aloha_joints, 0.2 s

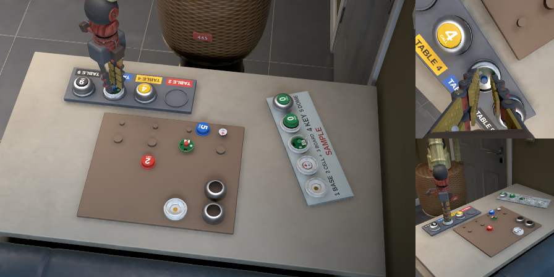R joints 25 15 42 97 0 26 -86, 475 -203 54, -1 0 -100, 88 -48 -1, 19. Torso joints 252. Base. Camera 1612 243 1426, -59 -9 -80, -18 98 2
[0.430, 0.260, 0.736, 1.691, 0.002, 0.457, -1.504, 0.14, 0.252, 0.000, 0.000, 0.000]

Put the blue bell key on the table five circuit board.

[0.430, 0.260, 0.736, 1.691, 0.002, 0.457, -1.504, 0.34, 0.252, 0.000, 0.000, 0.000]
